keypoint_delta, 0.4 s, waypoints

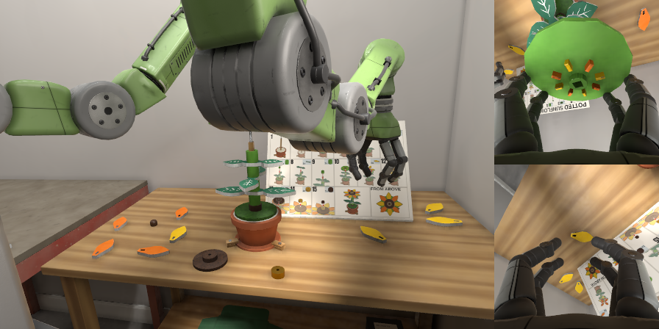R 283 224 661, 0 100 0, -52 0 85, 45, tips 18 -30 147, 18 31 147, -18 30 147, -18 -30 146. L -23 66 769, 23 91 33, -81 0 58, 126, tips 19 79 145, 18 -76 145, -18 -57 151, -18 55 151. Base. Camera 402, -2 26 97, 100 7 0

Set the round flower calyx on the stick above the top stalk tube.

R500501501503500495498500503t500500500i500500500m500500500r500500500 L530500461504501496496499500t500486505i500517505m500502500r500500500 B500500500
